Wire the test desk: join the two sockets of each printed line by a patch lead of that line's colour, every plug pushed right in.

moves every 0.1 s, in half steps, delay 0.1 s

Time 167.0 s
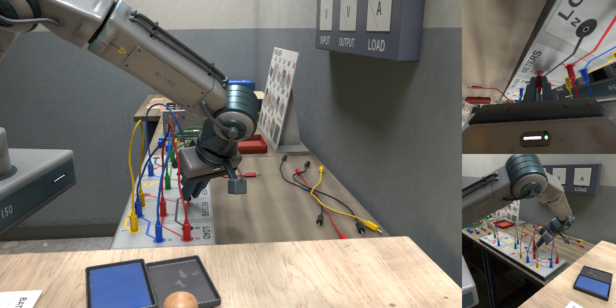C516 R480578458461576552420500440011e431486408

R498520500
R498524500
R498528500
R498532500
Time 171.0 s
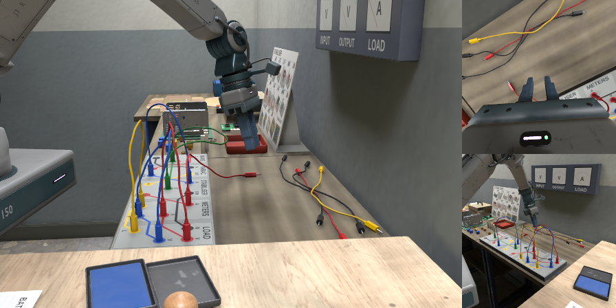C516 R514564494527596491470499405023e437462453

R540536588491472456500e514508582
R518536572493476458500
R499534555494482462500
R481532537496488465500
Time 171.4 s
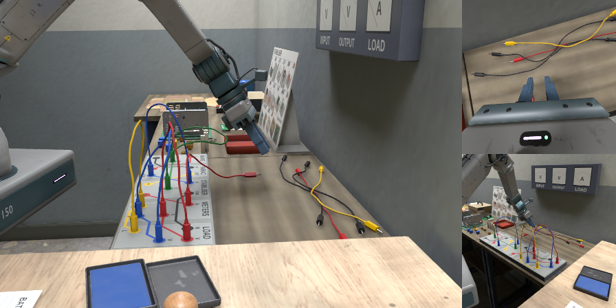C516 R521572512556583492488499401023e440463470

R469532527498490467500e509512530
R467538517499494471500
R472540511500496476500
R481536507501498484500
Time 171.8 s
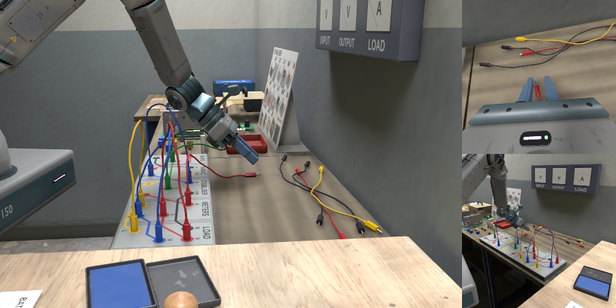C516 R515579517573568495494499400023e442466478

R491526505
R498514500
hold
hold
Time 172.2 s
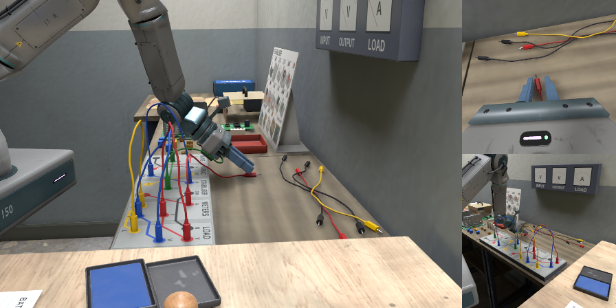C516 R513584518576565495494499400023e446471479

hold
R500504500
R498508502
R498512502
R498512502
